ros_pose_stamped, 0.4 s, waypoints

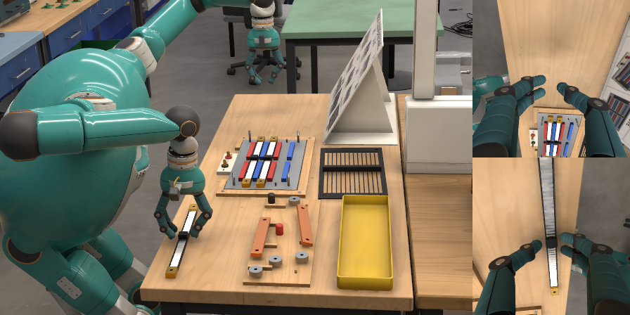R 307 -413 26, -7 2 -100, -100 3 7, 28, tips 0 -23 146, 12 22 147, -12 22 146. L 446 293 125, -1 0 -100, 100 -6 -1, 17, tips 0 17 146, 12 -16 147, -12 -17 147. Base. Camera 575 -1830 779, -10 92 -39, 100 8 -6
right_pose: {position: {x: 0.3074, y: -0.4131, z: 0.0259}, orientation: {x: 0.695, y: -0.718, z: -0.031, w: 0.021}}
right_gripper: {position: 0.0284}
right_thumb: {thumb_x: 0.0000, thumb_y: -0.0233, thumb_z: 0.1457}
right_index: {index_x: 0.0115, index_y: 0.0223, index_z: 0.1470}
right_middle: {middle_x: -0.0115, middle_y: 0.0221, middle_z: 0.1464}
left_pose: {position: {x: 0.4458, y: 0.2930, z: 0.1253}, orientation: {x: -0.729, y: -0.684, z: 0.001, w: 0.003}}
left_gripper: {position: 0.0169}
left_thumb: {thumb_x: 0.0000, thumb_y: 0.0175, thumb_z: 0.1456}
left_index: {index_x: 0.0115, index_y: -0.0164, index_z: 0.1466}
left_middle: {middle_x: -0.0115, middle_y: -0.0166, middle_z: 0.1467}
base: {forward: 0.0000, left: 0.0000, turn_left: 0.000}

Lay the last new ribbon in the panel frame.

right_pose: {position: {x: 0.3074, y: -0.4131, z: 0.0189}, orientation: {x: 0.695, y: -0.718, z: -0.030, w: 0.021}}
right_gripper: {position: 0.0260}
right_thumb: {thumb_x: 0.0000, thumb_y: -0.0207, thumb_z: 0.1456}
right_index: {index_x: 0.0115, index_y: 0.0194, index_z: 0.1470}
right_middle: {middle_x: -0.0115, middle_y: 0.0198, middle_z: 0.1464}
left_pose: {position: {x: 0.4458, y: 0.2928, z: 0.1255}, orientation: {x: -0.729, y: -0.684, z: 0.001, w: 0.003}}
left_gripper: {position: 0.0164}
left_index: {index_x: 0.0115, index_y: -0.0161, index_z: 0.1467}
left_middle: {middle_x: -0.0115, middle_y: -0.0162, middle_z: 0.1468}
base: {forward: 0.0001, left: 0.0000, turn_left: 0.000}
